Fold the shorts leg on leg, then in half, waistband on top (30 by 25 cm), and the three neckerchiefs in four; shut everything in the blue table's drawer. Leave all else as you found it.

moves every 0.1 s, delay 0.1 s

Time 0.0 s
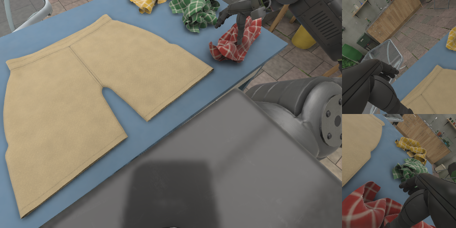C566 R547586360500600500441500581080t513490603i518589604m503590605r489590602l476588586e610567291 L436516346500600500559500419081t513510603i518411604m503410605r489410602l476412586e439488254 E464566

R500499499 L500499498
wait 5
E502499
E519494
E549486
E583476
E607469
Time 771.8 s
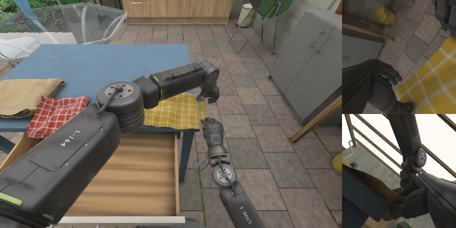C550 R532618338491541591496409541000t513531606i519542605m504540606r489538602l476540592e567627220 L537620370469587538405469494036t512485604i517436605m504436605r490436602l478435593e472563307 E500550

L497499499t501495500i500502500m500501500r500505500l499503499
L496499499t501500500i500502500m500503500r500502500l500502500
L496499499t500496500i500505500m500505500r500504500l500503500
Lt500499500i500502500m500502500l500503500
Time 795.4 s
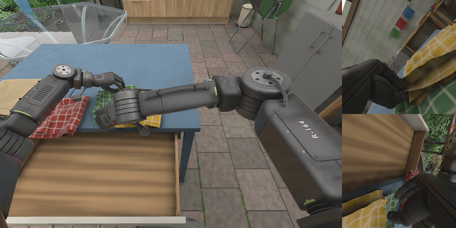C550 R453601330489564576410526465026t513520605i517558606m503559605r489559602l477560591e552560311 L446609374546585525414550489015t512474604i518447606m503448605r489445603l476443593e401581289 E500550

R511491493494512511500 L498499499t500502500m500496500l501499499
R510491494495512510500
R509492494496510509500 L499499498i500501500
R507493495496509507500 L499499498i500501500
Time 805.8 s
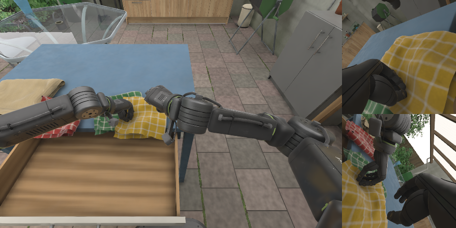C550 R487592336489584554424458549026t513520605i517558606m503559605r489559602l477560591e583584298 L459617340502600503449503414000t513466604i518453605m503453605r489458602l477457591e385571276 E500550

L505500492
L504500493
L503500495
hold
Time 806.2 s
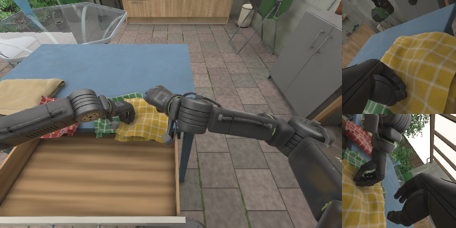C550 R487592336489584554424458550026t513520605i517558606m503559605r489559602l477560591e583584298 L460617338502600503449503414000t513466604i518453605m503453605r489458602l477457591e384571276 E500550

hold
hold
L501493499
L501486499
L501478499501500500500
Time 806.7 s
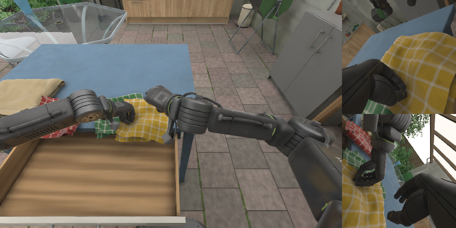C550 R487592336489584554424458550026t513520605i517558606m503559605r489559602l477560591e583584298 L460616338502600502449503414001t513467604i518453605m503453605r489458602l477457591e384571276 E500550

L500474499502500499500t500504500i500498500m500498500r500493500l500496500
L499473499504500498500m500497500l500494500
L498474499507500496500r500493500l500494500
L498476499508500495500m500499500l500495500
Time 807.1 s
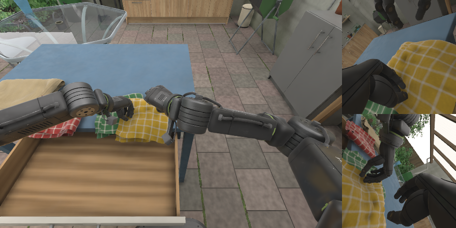C550 R487592335489584554424458549026t513520605i517558606m503559605r489559602l477560591e583584298 L460608338503600505449506414007t513470604i518451605m503451605r489452602l477452591e383568274 E500550

L496477499509500495500
L496481500509500495500
L495484500509500495500
L495489500508500495500
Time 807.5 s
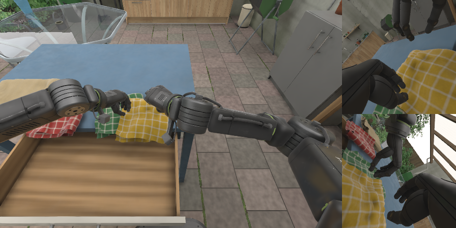C550 R487592336488584554424458549026t513520605i517558606m503559605r489559602l477560591e583584298 L459601338509598515450518415008t513471604i518451605m503450605r489450602l477448591e380566270 E500550

L495492500506500496500
L497495500504500498500
hold
hold
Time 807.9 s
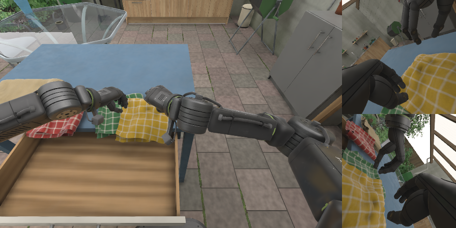C550 R487592336489584554424458549026t513520605i517558606m503559605r489559602l477560591e583584298 L458598339513597521451525417008t513471604i518451605m503450605r489450602l477448591e379565267 E500550

hold
hold
B497502500
B489508500
B477516499
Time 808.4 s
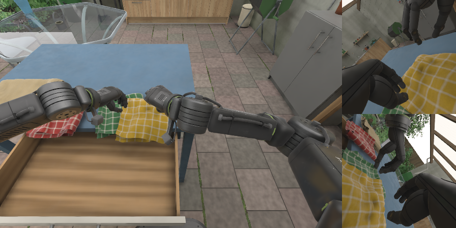C550 R487592335488584553424458550026t513520605i517558606m503559605r489559602l477560591e582584296 L457598339513597522451525417008t513471604i518451605m503450605r489450602l477448591e377565265 E500550

B466524499
B457530499
B451534499
B449535499
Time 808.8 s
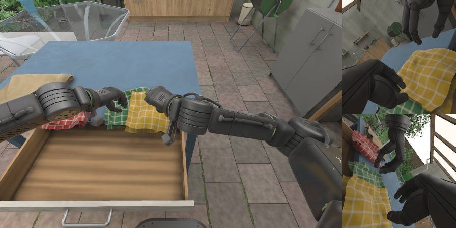C550 R487592335488584554424458549026t513520605i517558606m503559605r489559602l477560591e581584295 L457598338513597522451526417008t513471604i518451605m503450605r489450602l477448591e376565264 E500550

B451534499
B457530499
B465525499
B476517500
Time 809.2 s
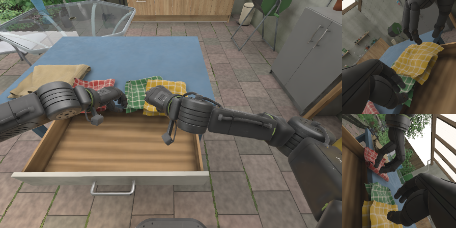C550 R488592336489584554424458549026t513520605i517558606m503559605r489559602l477560591e583584297 L458598340513597522451526417008t513471604i518451605m503450605r489450602l477448591e378566267 E500550

B488509500
hold
hold
hold
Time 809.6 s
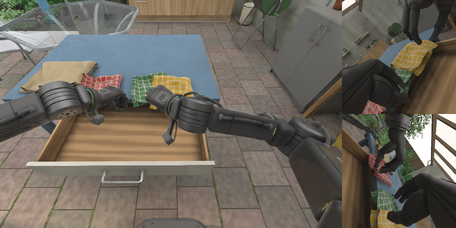C550 R488592336489584554424458550026t513520605i517558606m503559605r489559602l477560591e584584298 L458598340513597522451526417008t513471604i518451605m503450605r489450602l477448591e379566268 E500550

hold
hold
hold
hold
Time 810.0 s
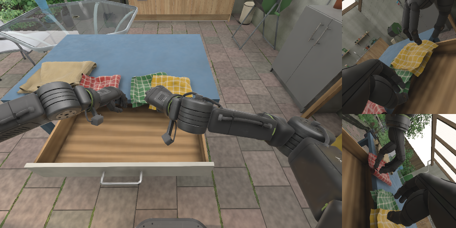C550 R487592336489584554424458549026t513520605i517558606m503559605r489559602l477560591e583584298 L457598339513597522451526417008t513471604i518451605m503450605r489450602l477448591e378565267 E500550

hold
hold
hold
R501498499 L501498499
R501493499e500494500 L501493499e500494501
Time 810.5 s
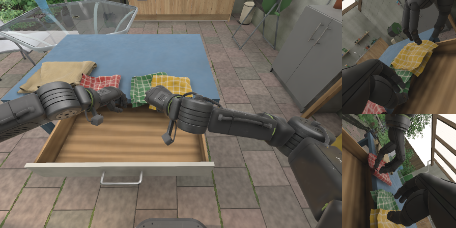C550 R487592336489584554424458549026t513520605i517558606m503559605r489559602l477560591e583584298 L457598339513597522451526417008t513471604i518451605m503450605r489450602l477448591e378565267 E500550

R501485499e500485500 L501485499e500486501
R501475499e500477501 L501475499e500478501
R500470499e499473501 L500470499e500474501
R501468499e499471501 L500467499e500472501
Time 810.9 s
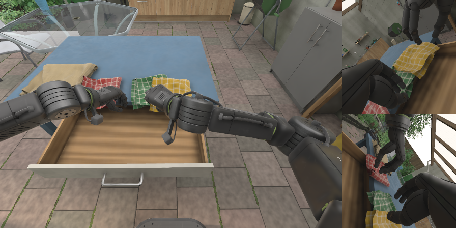C550 R487591335488584554424458549026t513520605i517558606m503559605r489559602l477560591e583584298 L457597339513597522451526417008t513471604i518451605m503450605r489450602l477448591e378565267 E500550

R501470499e500472501 L501470499e500473501
R501474499e500474500 L501474499e501475501
R501479499e501477498 L501480499e501477501
Re501484498 L501487499e501484500
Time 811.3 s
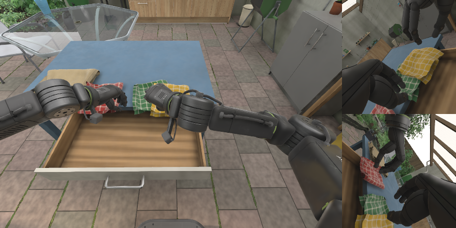C550 R487590335489584554424458549026t513520605i517558606m503559605r489559602l477560591e583584298 L457597339513597522451526417008t513471604i518451605m503450605r489450602l477448591e378565267 E500550

hold
hold
hold
hold
R503501499501501501500t500499500i500501500m500501500r500501500l500501500 L502502499501500499500t500503500i500496500m500497500r500497500l500497500
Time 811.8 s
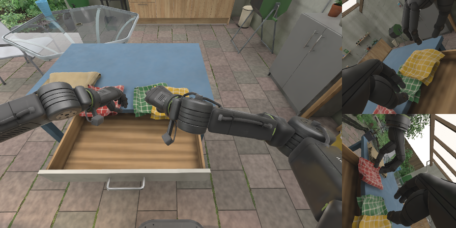C550 R488592336489584554424458550026t513520605i517558606m503559605r489559602l477560591e583584298 L457598339513597522451526417008t513471604i518451605m503450605r489450602l477448591e378565267 E500550

R505505498501502503500t500494500i500506500m500506500r500507500l500506500 L504505499503499499500t500509500i500491500m500491500r500491500l500491500
R508509498501502504500t500488500i500512500m500512500r500512500l500512500 L505509498504499498500t500514500i500486500m500486500r500491500l500487500
R510510499501503505500t500484500i500516500m500516500r500514500l500515499 L507511498505499498500t500517500i500483500m500484500r500488500l500486500
R511512499502504505500t500482500i500517500m500517500r500516500l500515497 L508513498506499497500t500518500i500483500m500483500r500485500l500485500
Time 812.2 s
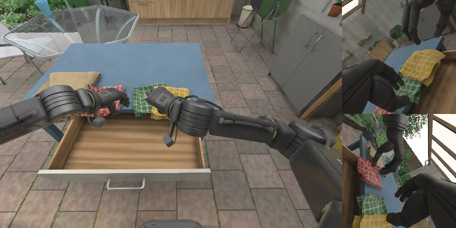C550 R489594335487583555426455550043t513512605i517567606m503567605r489568602l476570592e586587295 L459600339514596525452529417030t513481604i518439605m503439605r489441602l477437592e379567266 E500550

R512513499502504506500t500482499i500515500m500517500r500515500l500514495 L508514498507498497500t500518500i500483500m500483500r500480500l500486498
R512515499502504507500t500486498i500510499m500514500r500513500l500511495 L509514498507498496500t500518500i500486501m500482500r500480500l500487496
R513517500502504507500i500508498l500506497 L510515498508498496500t500515499i500487499m500485500r500483499l500489495
R513518500502505507500r500505500 L511516499508499496500i500492498
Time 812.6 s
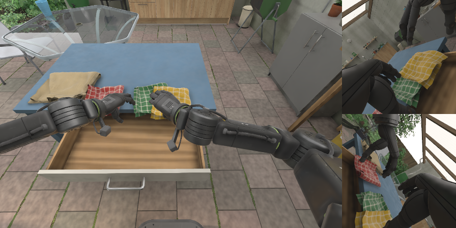C550 R492598336484581557432449553080t513492604i517585605m503588606r489586602l476586586e589592289 L461605339517593532455537419076t513505605i518417606m503417606r489417603l477419589e379572265 E500550

R514519501502505508500l500501500 L511518500508498496500
R514520501503505508500 L511519500508498496500
R514521502503505508500 L512519500509498496500i500496499
R514521503503506509500 L512519500510498496500
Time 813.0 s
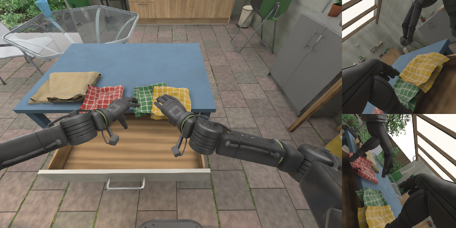C550 R497605336480577560440442555080t513489603i517589604m503590606r489590602l476588586e593599281 L465611340521589541459546422081t513510603i518415605m503411606r489410602l477414586e381579265 E500550

R513522503503506509500 L513519500510498496500
R513523504503506509500 L513520501510498496500
R512523504503506509500e503516476 L513519502509497495500
R512523504503506509500 L513519503509498495500e515528495
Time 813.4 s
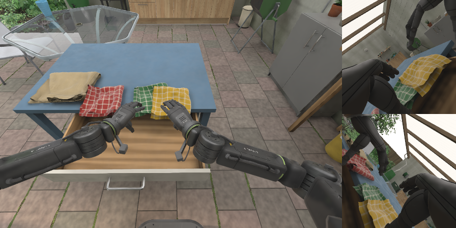C550 R501612338476573564450434557080t513489603i517589604m503590606r489590602l476588586e595605273 L469617340524582551463557426081t513511603i518412604m503411606r489410602l477414586e385589263 E500550

R512523504503506508500 L514519504508498496500
R511523506502505507500 L514519505508498497500
R511523507502505507500 L514518507507498497500
R510522509502504506500 L513517509507498497500
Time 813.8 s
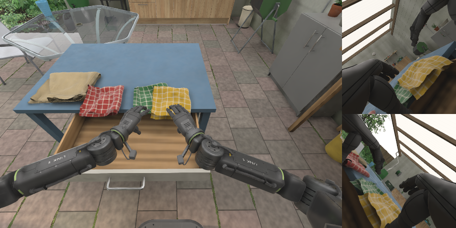C550 R504620340474569567460429557080t513489603i517589604m503590606r489590602l476588586e594610266 L473624343526576559467565431081t513511603i518412604m503411606r489410602l477414586e391598261 E500550

R509522510502504506500 L513516511507498497500
R508521512502503505500 L513516511507498497500
R508521513502503505500 L513515512506499497500
R507520513502503505500 L513514512506499497500
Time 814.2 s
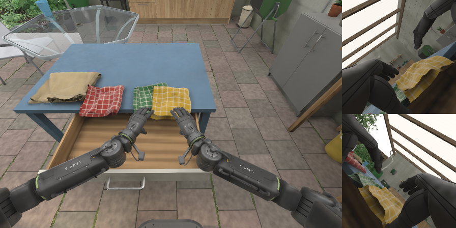C550 R507627344472566570467425557080t513489603i517589604m503590606r489590602l476588586e591614260 L478629347528570566471571436081t513511603i518412604m503411606r489410602l477414586e398607260 E500550

R507519513501503505500e489510493 L512513512506499497500
R506517512501503504500 L511511511506498497500
R506516512501503504500 L510510510505499497500
R505514511501503503500 L508509510504499498500
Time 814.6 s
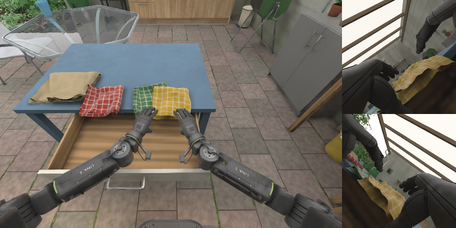C550 R509633349471563572473423557080t513489603i517589604m503590606r489590602l476588586e588617258 L482633351529565570475576440081t513511603i518412604m503411606r489410602l477414586e406614258 E500550

R504512509501502503500 L507508508503499499500
L505505505502499499500
R501503502 L503502502
hold
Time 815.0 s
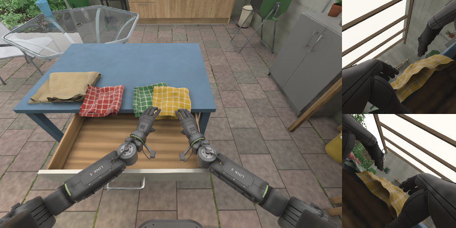C550 R511637352471562573477421557080t513489603i517589604m503590606r489590602l476588586e585619257 L484636354530562573477578443081t513511603i518412604m503411606r489410602l477414586e411617258 E500550

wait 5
R499499499
hold
hold
hold
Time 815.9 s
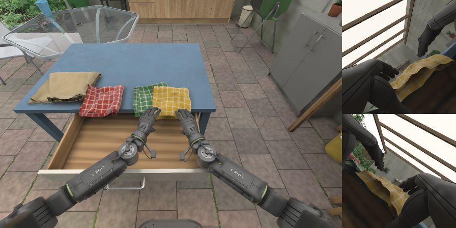C550 R510637352471562573477421557080t513489603i517589604m503590606r489590602l476588586e585619257 L484636354530562573477579443081t513511603i518412604m503411606r489410602l477414586e411617258 E500550

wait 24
R495499500t500507501i500493501m500496499r500496500l500497501 L494499500501500500500t500497501i500504501m500504500r500505500l500501501
R489498500501500500500m500495499r500495500l500497502 L489499501t500495501i500505501m500505500r500506500
R483497501t500505501m500495500r500496500 L484499502502500500500i500504500r500506500e493496496
R480497501502500501500t500504501i500498501m500499501r500497500l500498501 L482499503502500499500t500495500i500500499m500504499r500504500l500502501e492496496
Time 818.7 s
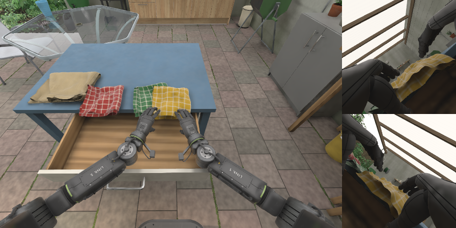C550 R508637352471561573477421557076t513496604i517583605m503585605r489585602l476586587e582620258 L482636354530561573477579443078t513507604i517419607m503415606r489416602l477414587e410616257 E500550

R478497501502500501500t499500500i500500501m500498500 L480499505502500499500t500496500i500498499m500504500l500503502
R477497501502500501500t500499500 L479500506502500499500i500497498
R477497502503500501500l500499501 L481500507503500499500i500497498m500502500l500502501
R477497502503500501500i500500499l501498501e480504507 L482500509503500499500i500497498
